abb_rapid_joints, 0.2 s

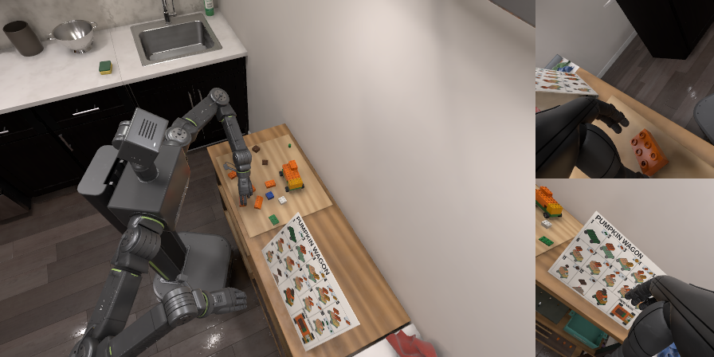R joints 122 99 -90 131 -78 80 -170, 360 -339 1152, 0 0 -100, 91 42 0, 81, tips 13 -10 103, 18 89 104, 3 90 105, -11 90 102, -24 88 86. L joints 67 76 -98 135 77 -38 -22, 322 171 881, 0 1 -100, -23 97 1, 60, tips 12 -3 104, 20 -76 105, 5 -76 105, -8 -34 55, -18 -33 50. Torso joints 740. Base. Camera 480 -497 2068, -4 55 -83, 99 10 2
T_ROB_R: MoveAbsJ [122.3,99.4,-90.3,130.7,-78.4,80.4,-170.3], vmax, fine, tool0;
T_ROB_R: g_MoveTo 80.6;
T_ROB_R: Set_thumb [12.6,-10.4,103.3];
T_ROB_R: Set_index [17.7,89.0,104.3];
T_ROB_R: Set_middle [3.3,89.6,105.3];
T_ROB_R: Set_ring [-10.5,89.9,102.2];
T_ROB_R: Set_little [-23.7,87.8,85.8];
T_ROB_L: MoveAbsJ [66.8,75.9,-98.0,134.5,77.1,-37.8,-21.7], vmax, fine, tool0;
T_ROB_L: g_MoveTo 60.3;
T_ROB_L: Set_thumb [12.2,-2.7,104.4];
T_ROB_L: Set_index [19.9,-75.7,105.3];
T_ROB_L: Set_middle [5.0,-75.6,105.2];
T_ROB_L: Set_ring [-8.0,-33.8,55.2];
T_ROB_L: Set_little [-17.7,-32.6,50.0];
Set_torso [740.3];
Set_base [0.0,0.0,0.0];

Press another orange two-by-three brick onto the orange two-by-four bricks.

T_ROB_R: Set_thumb [12.5,-10.3,103.3];
T_ROB_L: MoveAbsJ [66.3,75.7,-98.2,135.0,76.1,-37.4,-21.2], vmax, fine, tool0;
T_ROB_L: g_MoveTo 60.1;
T_ROB_L: Set_thumb [12.3,-2.8,104.4];
T_ROB_L: Set_index [20.0,-76.0,105.3];
T_ROB_L: Set_middle [5.0,-76.1,105.6];
T_ROB_L: Set_ring [-8.0,-33.8,54.7];
T_ROB_L: Set_little [-17.3,-32.4,49.5];
Set_base [0.0,-0.1,0.0];
